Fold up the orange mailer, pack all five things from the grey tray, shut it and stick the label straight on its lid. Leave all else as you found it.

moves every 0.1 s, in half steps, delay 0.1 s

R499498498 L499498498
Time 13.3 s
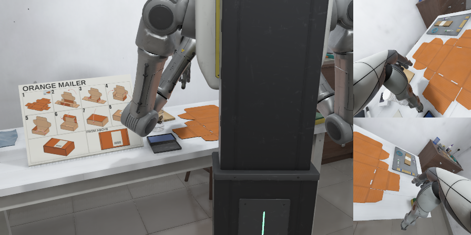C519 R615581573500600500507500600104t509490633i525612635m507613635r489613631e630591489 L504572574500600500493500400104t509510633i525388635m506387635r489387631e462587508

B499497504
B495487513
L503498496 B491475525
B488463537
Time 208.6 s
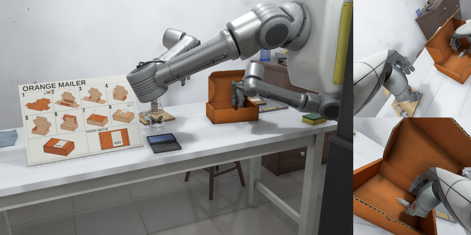C519 R566606617496597523484476596044t514520634i525580635m506581635r488581631e652597564 L504574600503599513481514403059t512487634i525412635m507412635r488411631e474551488

R516426434512496501500t499491500i500510500m500510500r500510500e495504491
R540448428499490498500t498490500i500511500m500510500r500511500e514510484
R574472447495480498500t499491500i500509500m500509500r500509500e560516490
R601490474494474496500i500506500e600518499
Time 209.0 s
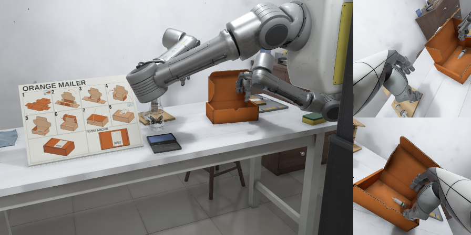C519 R571594605494596527479472594066t512510634i525592636m507592635r488593631e653598562 L504574600503599513481514403059t512487634i525412635m507412635r488411631e474551488

R609498499492470497500e622510506
R598502526492472497500e616496517
R570506563494482496500e589482534
R541510591493490495500e555472546
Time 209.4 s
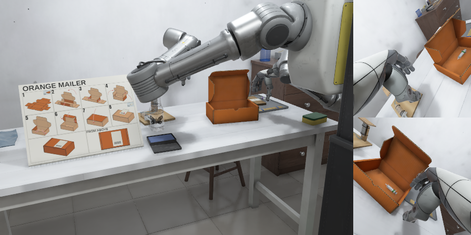C519 R593595609491597520459478589074t511506634i525596636m507596635r488596631e681599565 L504574600503599513481514403059t512487634i525412635m507412635r488411631e474551488

R526512605491492496500e533466553
R516512608491494496500e521466554
R504510610494494496500e505464558
R492512609494494496500e489462559
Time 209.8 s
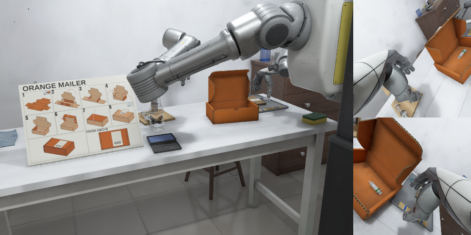C519 R596598632494599513453486587074t511506634i525596636m507596635r488596631e686591577 L504574600503599513481514403059t512487634i525412635m507412635r488411631e474551487

R483514607494494496500e478460558
R478512607495494498500e469458558
R478512607495494498500e464456556
R477514606494494496500e458452555
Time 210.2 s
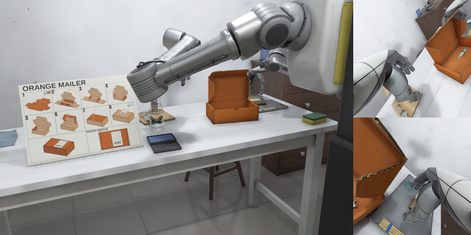C519 R592602655496600507449492586074t511506634i525596636m507596635r488596631e680582590 L504574600502599513481514403059t512487634i525412635m507412635r488411631e474551487

R477514606494496496500e451448554
R475514607495496498500
R475514607496494497500
R480510589496494497500
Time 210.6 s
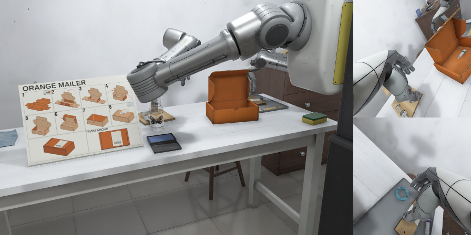C519 R586605678499600500445500583074t511506634i525596636m507596635r488596631e668570601 L504574600502599513481513403059t512487634i525412635m507412635r488411631e474551487

R493504548
hold
R504498498
hold
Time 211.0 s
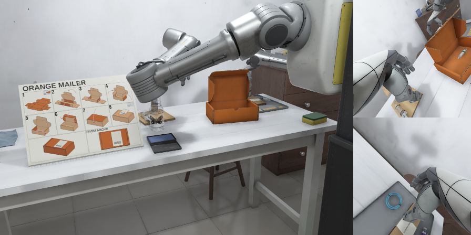C519 R585606684500600499444500583074t511506634i525596636m507596635r488596631e664566604 L504574600502599513481514403059t512487634i525412635m507412635r488411631e474551487

R496510496
R485532483
R478550475
R479560477
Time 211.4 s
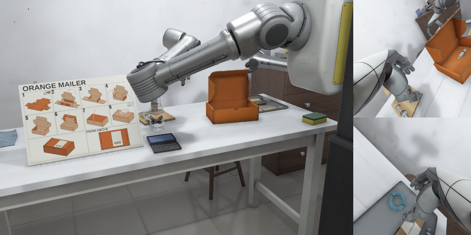C519 R582612682500600500444500583074t511506634i525596636m507596635r488596631e662569601 L504574600503599513481513403059t512487634i525412635m507412635r488411631e474551487

R485556483
R495544491
R500526496
R504510498
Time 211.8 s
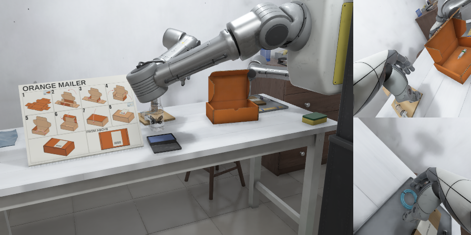C519 R580622679500600500444500583074t511506634i525596636m507596635r488596631e659572599 L504574600503599513481514403059t512487634i525412635m507412635r488411631e474551487

hold
hold
hold
Rt501503500i500498500m500497500r500497500
Rt501506500i500496500m500495500r500495500
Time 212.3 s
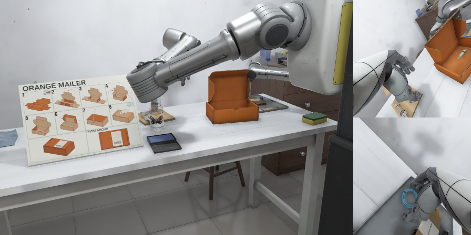C519 R580622679500600500444500583073t511506634i525596636m507596635r488596631e659572598 L504574600503599513481514403059t512487634i525412635m507412635r488411631e474551487

Ri500496500r500495500
Rt501505500i500495500m500495500r500495500
Rt501504500i500495500m500495500r500495500
Rt501504500i500495500m500495500r500495500
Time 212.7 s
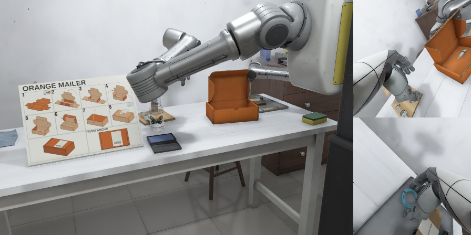C519 R580622679500600500444500583062t512513634i525591635m506590635r488589631e659572598 L504574600503599513481514403059t512487634i525412635m507412635r488411631e474551487

Rt501504500i500495500m500495500r500495500
Rt501504500i500495500m500495500r500495500
Rt501504500i500495500m500495500r500495500
Rt500499500i500495500m500501500r500495500
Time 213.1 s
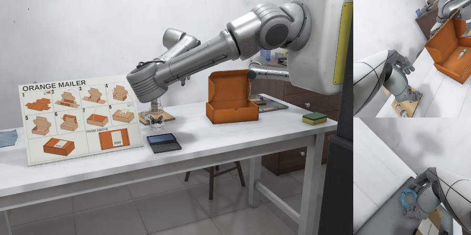C519 R580622679500600500444500583054t513516634i525587635m506585635r488582631e659572598 L504574600503599513481514403059t512487634i525412635m507412635r488411631e474551487

Ri500495500m500501500r500495500
Ri500495500r500495500
Ri500495500r500495500
Ri500495500r500495500
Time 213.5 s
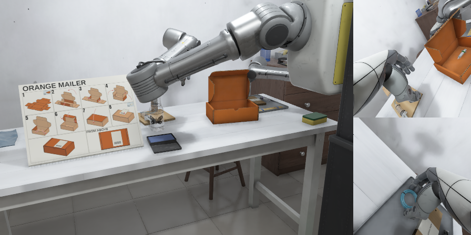C519 R580622680500600500444500583055t513514634i525584636m506586635r488576631e659572598 L504574600503599513481514403059t512487634i525412635m507412635r488411631e474551487

Rt500506500i499498500m500499500r500504500
Rt501513499i499495499m500497500
Rt501519497i499491498m500495499
Rt501517497i499489498
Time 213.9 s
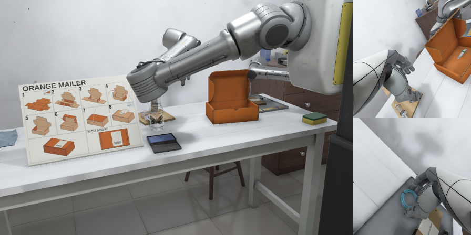C519 R580622679500600500444500583051t513518634i525584635m506585635r488579631e659572598 L504574600503599513481514403059t512487634i525412635m507412635r488411631e474551487

Rt501517497i499487498m500494499r500499500
Rt501517497
Rt501517497
Rt501517497
Rt500517497
Rt500517497
Rt500517497
Rt500517497
Rt500517497
R502494499t500517497
R502482499t500517497
R504458496t500517497
R509428482503502501500t500517497
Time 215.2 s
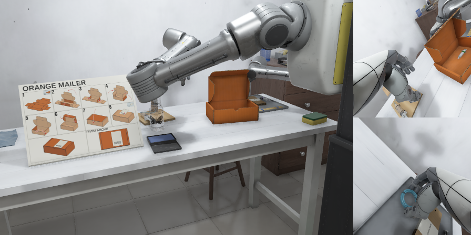C519 R580621679500600500444500583050t513517634i525583635m506585635r488578631e659572599 L504574600503599513481513403059t512487634i525412635m507412635r488411631e474551487

R516416461t500517497e538500503
R526436431504504503500t500517497e552522487
R535462409506506504500t500517497
R539476400506506504500t500517497
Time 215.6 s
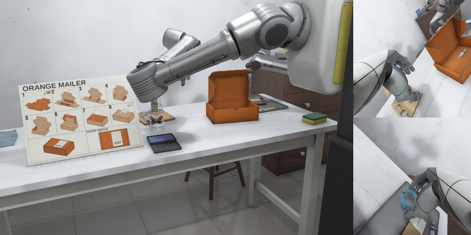C519 R582606671499600503446497584050t513517634i525583635m506584635r488578631e668574598 L504574600503599513481514403059t512487634i525412635m507412635r488411631e474551487

R538478398506506504500t500517497
R537480396506506504500t500517497
R537482396504506504500t500517497
R537482396504506504500t500517497
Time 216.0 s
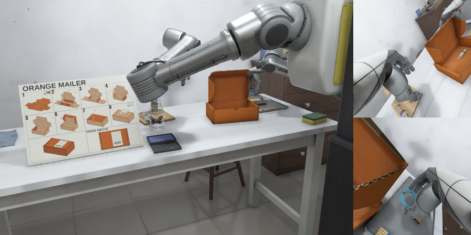C519 R590601650495599510450489586050t513517634i525583635m506584635r488578631e679585587 L504574600503599513481514403059t512487634i525412635m507412635r488411631e474551487

R532482394506506504500t500517497e530532449
R519484392506506504500t499517497
R506486392505506502500t499518497
R492486392505506502500t499518497
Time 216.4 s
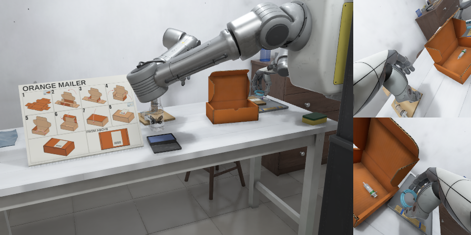C519 R596597628492598516455482587050t513517634i525583635m506584635r488578631e686593575 L504574600503599513481514403059t512487634i525412635m507412635r488411631e474551487

R478488395506508504500t499517497
R460490404506510504500t499517497e444524461
R439492423505512502500t499517497e419516473
R416494457503518501500t499518497e393504487
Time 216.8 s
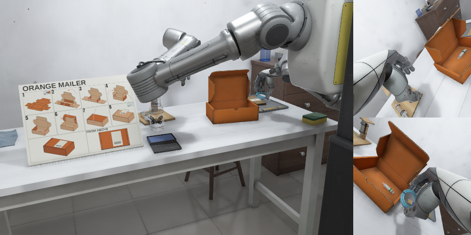C519 R591595607490597522461476589050t513517634i525583635m506584635r488578631e679600564 L504574600503599513481514403059t512487634i525412635m507412635r488411631e474551488

R398496484503520501500t499518497e377492495
R391498497503520501500t499517497e377482497
R395502506503520501500t499517497e387476499
R402506518505518502500t499517497e409460528
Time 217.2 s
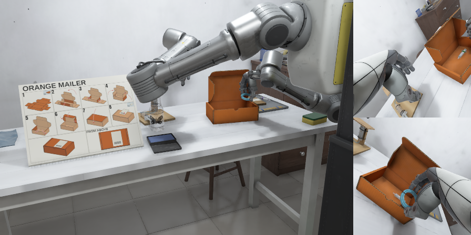C519 R568594602494596526476474593050t513517634i525583635m506584635r488578631e649597562 L504574601503599513481513403059t512487634i525412635m507412635r488411631e474551488

R415520536505514502500t499517497e439450560
R441542557501508502500t499517497e471458557
R464562561491502500500t499517497e487478531
R477570543478500500500t499517497e490484521
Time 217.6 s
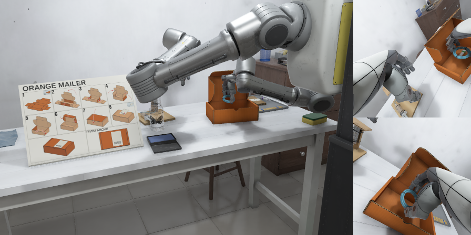C519 R552601611497596527484473595050t513517634i525583635m506584635r488578631e640589571 L504574601502599513481513403059t512487634i525412635m507412635r488411631e474551488

R484572522468500498500t499517497e491482522
R491570509464500496500t499517497e492486515
R497562504469498496500t499517497e496488513
R500546500482498500500t499517497e503490514
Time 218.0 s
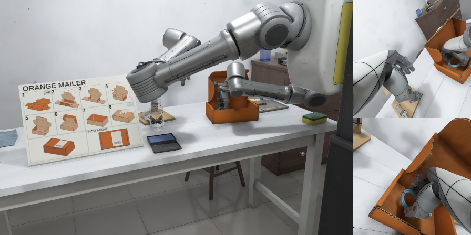C519 R548615615500600508484492598050t513517634i525583635m506584635r488578631e638587574 L504574600502599513481514403059t512487634i525412635m507412635r488411631e474551488

R503526501t498517497e506494512
R504510500t498517497e504498507
Rt498517497
Rt498517497
